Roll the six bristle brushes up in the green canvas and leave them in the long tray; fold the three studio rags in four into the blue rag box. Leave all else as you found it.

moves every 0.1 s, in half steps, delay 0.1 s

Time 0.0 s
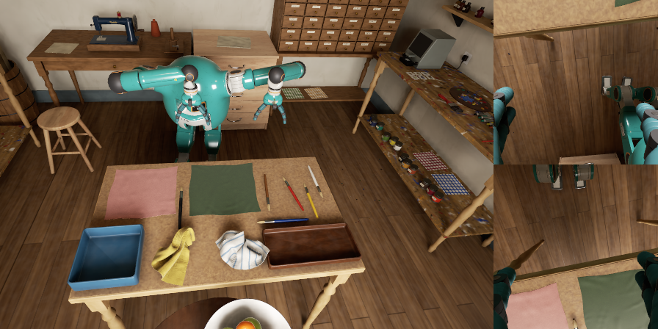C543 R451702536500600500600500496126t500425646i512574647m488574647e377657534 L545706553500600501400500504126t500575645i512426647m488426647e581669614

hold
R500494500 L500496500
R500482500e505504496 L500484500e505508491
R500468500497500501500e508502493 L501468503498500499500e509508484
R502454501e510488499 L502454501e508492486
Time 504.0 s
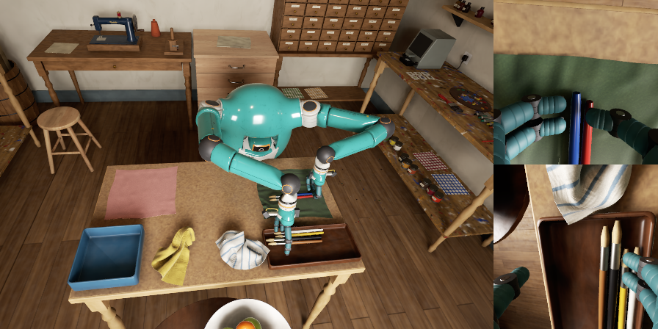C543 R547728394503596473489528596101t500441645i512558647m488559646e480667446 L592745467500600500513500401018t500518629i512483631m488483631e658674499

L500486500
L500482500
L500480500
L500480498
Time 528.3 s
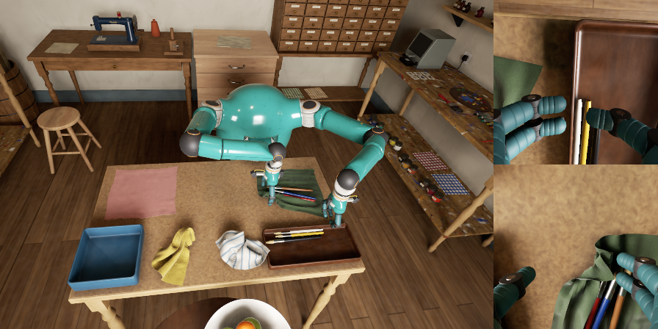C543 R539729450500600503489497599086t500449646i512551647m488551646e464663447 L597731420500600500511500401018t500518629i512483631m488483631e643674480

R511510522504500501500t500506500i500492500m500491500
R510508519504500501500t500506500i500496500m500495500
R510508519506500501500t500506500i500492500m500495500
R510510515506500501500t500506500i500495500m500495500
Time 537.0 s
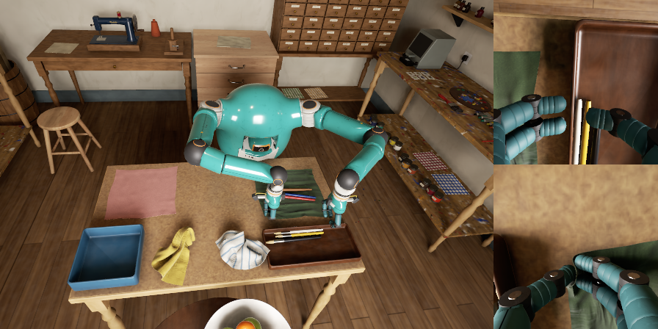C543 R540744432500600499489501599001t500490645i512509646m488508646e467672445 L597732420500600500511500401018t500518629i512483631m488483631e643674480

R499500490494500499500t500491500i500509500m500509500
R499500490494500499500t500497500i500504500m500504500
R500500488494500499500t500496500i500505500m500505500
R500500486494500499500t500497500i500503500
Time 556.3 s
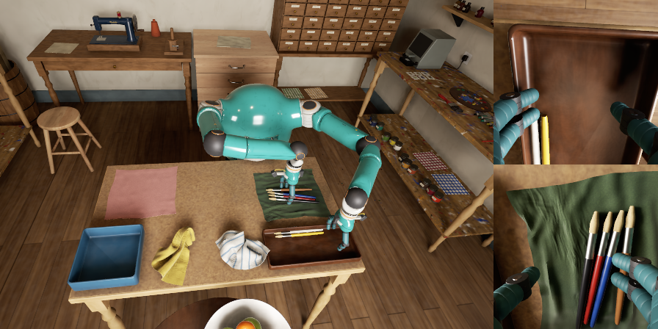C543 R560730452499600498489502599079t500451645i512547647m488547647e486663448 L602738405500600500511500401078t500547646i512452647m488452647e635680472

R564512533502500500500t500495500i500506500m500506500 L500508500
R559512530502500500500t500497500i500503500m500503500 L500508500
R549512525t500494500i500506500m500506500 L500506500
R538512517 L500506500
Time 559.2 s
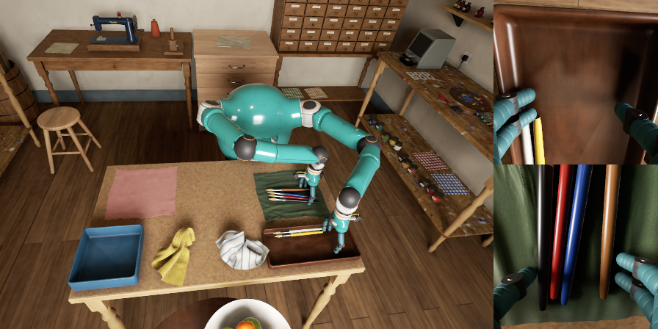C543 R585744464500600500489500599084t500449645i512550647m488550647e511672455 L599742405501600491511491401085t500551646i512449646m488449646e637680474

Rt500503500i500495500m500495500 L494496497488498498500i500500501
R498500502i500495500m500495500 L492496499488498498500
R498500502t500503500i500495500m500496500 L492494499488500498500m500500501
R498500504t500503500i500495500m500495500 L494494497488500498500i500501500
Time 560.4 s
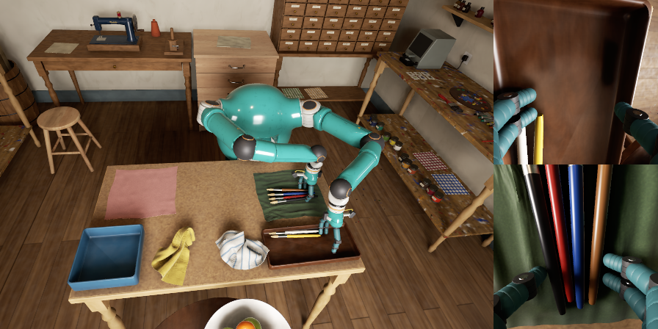C543 R583744466500600500489500599059t500460645i512537647m488537647e510672455 L594739402503596473510472404085t500551646i512450647m488450647e640679476

R498500500t500505500i500496500m500496500 L496498499498500500500
L498500500
Rt500504500i500496500m500496500
Rt500500501i500501500m500501500
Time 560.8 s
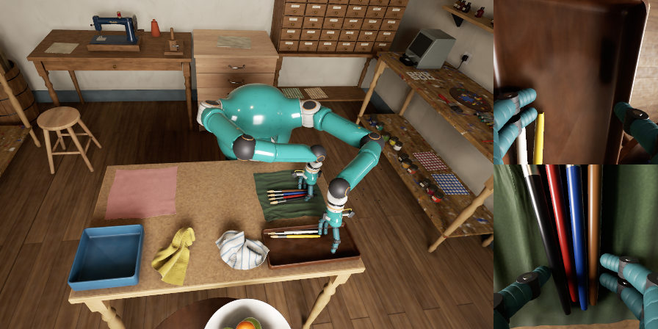C543 R583744466500600500489500599051t500465645i512534647m488533647e510672454 L594739402503596471510471405084t500551646i512450647m488450647e640679476

Rt500499500
hold
hold
hold
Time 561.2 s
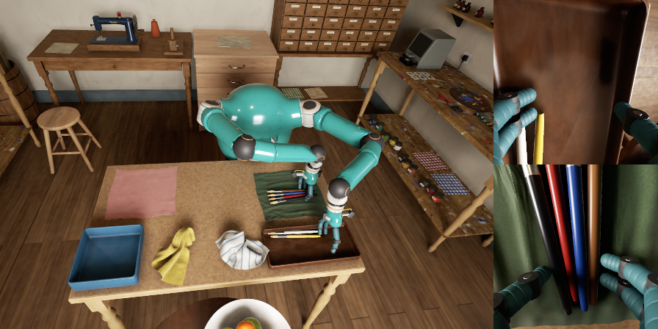C543 R583744466500600500489500599054t500464645i512535647m488534647e510672454 L594739402503596471510471405084t500551646i512450647m488450647e640679476

Rt500498500i500502500m500503500 L496500499
R500498500t500496500i500504500m500505500 L490500497
R500496500t500495500i500505500m500505500 L488498496
R500494498 L488498496
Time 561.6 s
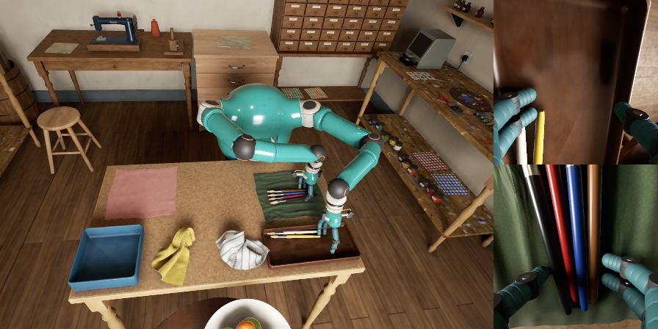C543 R583744466500600500489500599058t500462645i512537647m488537647e510672454 L593739402503596471511471405084t500551646i512450647m488450647e639679476

R498492498t500497500i500503500m500503500 L491500493
R498486498t500498500i500502500 L493500489
R498480500m500502500 L496500485
R496476499t500498500i500502500m500502500 L496500485
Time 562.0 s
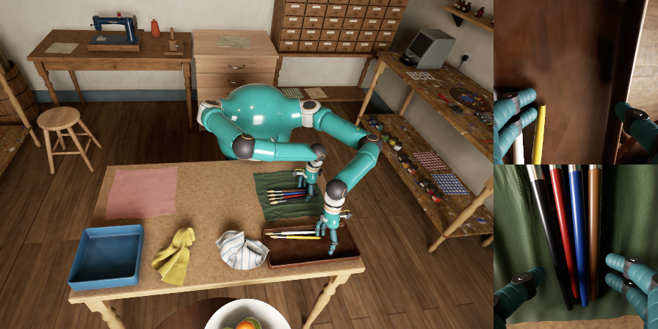C543 R583741465500600500489500599065t500458645i512540647m488540647e509670454 L591739399503596471510471405085t500551646i512450647m488450647e637679474

R494474497 L496500485
R493472495t500499500 L494500485
R483474490 L492500487
R474476486 L487500490
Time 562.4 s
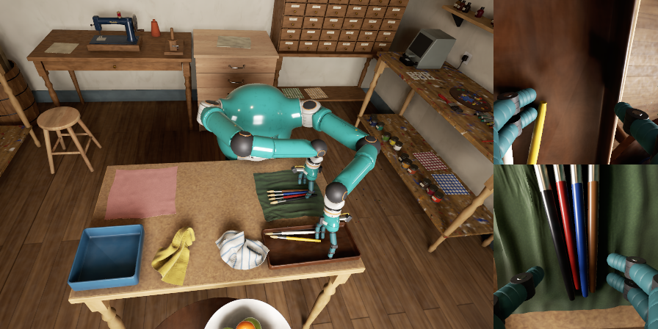C543 R581736464500600500489500599068t500457645i512542647m488542647e508667454 L590739397503596471510471405085t500551646i512450647m488450647e635679472

R458476478 L485500492
R446476469498500500500 L481500491
R434476463496500499500 L477500493
R428478460 L477500493
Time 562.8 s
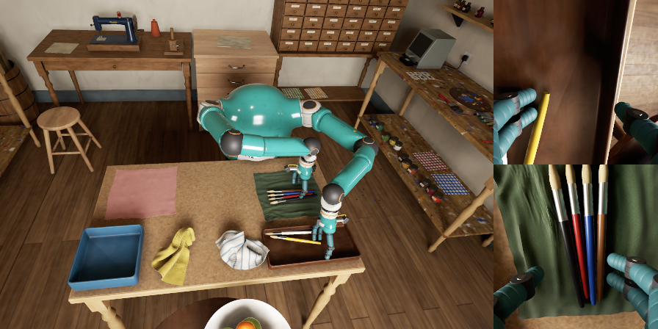C543 R571731459500600499489501599068t500457645i512542647m488542647e499664451 L586739395503596471510471405085t500551646i512450647m488450647e632680470

R427482460498500500500 L477500493
R428486460498500500500 L476500495
R427490460e428484495 L476500497
R424492462498500502500e426490496 L478500497
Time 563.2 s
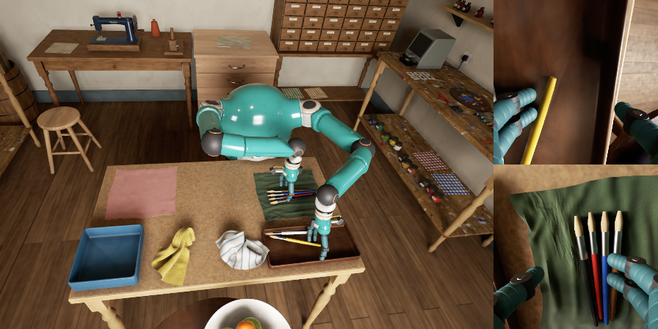C543 R553727449501600497489503599068t500457645i512542647m488542647e478660448 L580739394503596471510471405085t500551646i512450647m488450647e627680467

R419494459e419494500 L478500495
R413494456498500500500e415500503 L474500495
R411496456498500500500e410506507 L474502497
R413494456e416500513 L476498497
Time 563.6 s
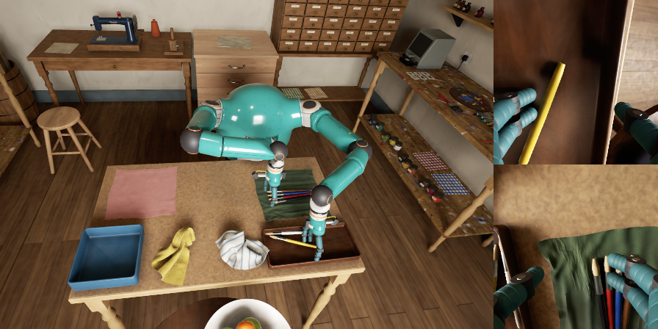C543 R537726442501600495489505599068t500457645i512542647m488542647e464660448 L576739393503596471510471405085t500551646i512450647m488450647e624680466

R421496459498500500500e425500517 L478500497
R428498464 L480502497
R441496470 L484500498
R454496478 L488500498
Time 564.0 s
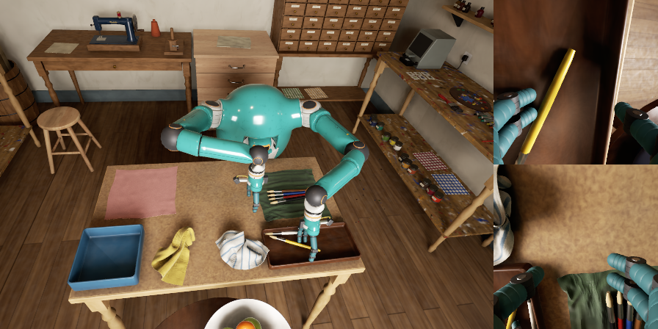C543 R519724433501600494489506599068t500457645i512542647m488542647e445661452 L571739392504596471510471405085t500551646i512450647m488450647e620681464

R475500489498500502500 L494500499
hold
R500500500500500500500
hold
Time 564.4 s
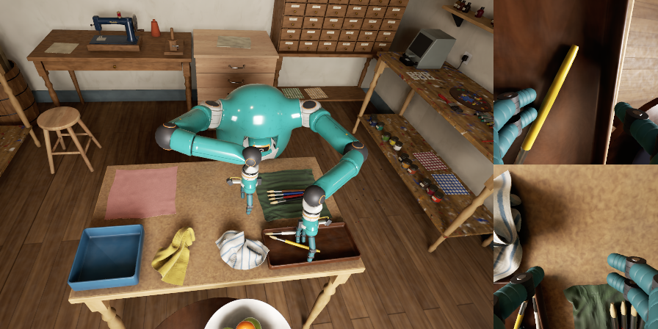C543 R515724431501600493489507599068t500457645i512542647m488542647e442661453 L570739392504596471510471405085t500551646i512450647m488450647e620681464

hold
L496500501500502500500t500498500i500503500m500503500
L494498503i500502500m500501500
L491498505500504500500i500502500m500502500
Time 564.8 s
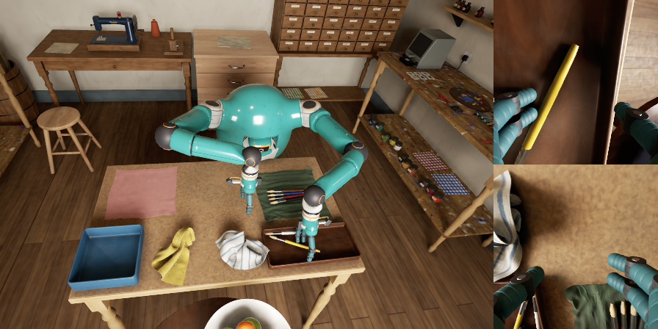C543 R515724431501600493489507599068t500457645i512542647m488542647e442661453 L569739393503596471510471405082t500550646i512451647m488451647e619681464

L491498505500506498500t500497500i500504500m500504500
L493498505t500497500i500504500
L493500505500504498500t500497500i500504499m500504500
L493504505502506498500t500497500i500504497m500504498
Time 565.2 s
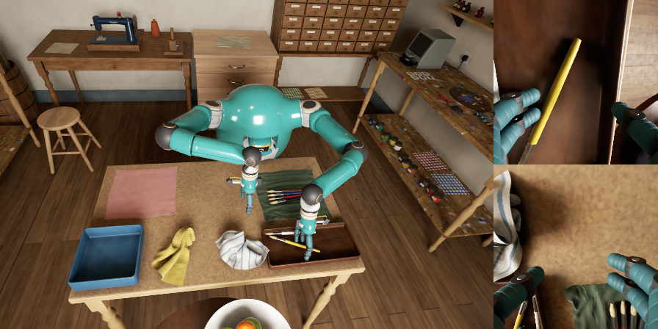C543 R515724431501600493489507599068t500457645i512542647m488542647e442661453 L568739394503596471506471405076t500547646i512455647m488454647e619680463

L494510503502506498500t500494495i500505495m500504496
L496512501504506501500t500502499i500505493m500505494
L496512501504506501500t500505500i500505493m500505493
L496510503504506499500t500506502i500504493m500504493
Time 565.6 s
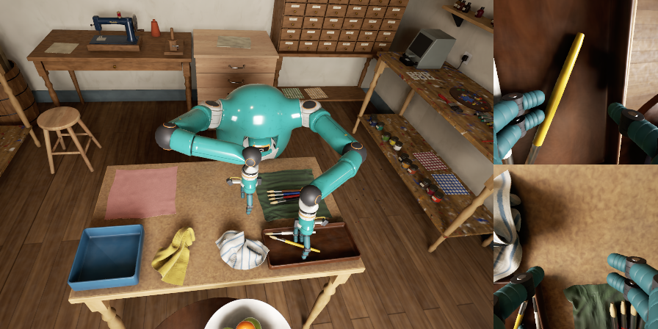C543 R515724431501600493489507599068t500457645i512542647m488542647e442661453 L567741394503596473502473404067t500545644i512461641m488460642e618681463

L496512503504504499500i500504493m500504493
L496512503502504498500i500504493m500504493
L496512503504506499500i500505495m500505494
L496508503506506501500i500504497m500505495
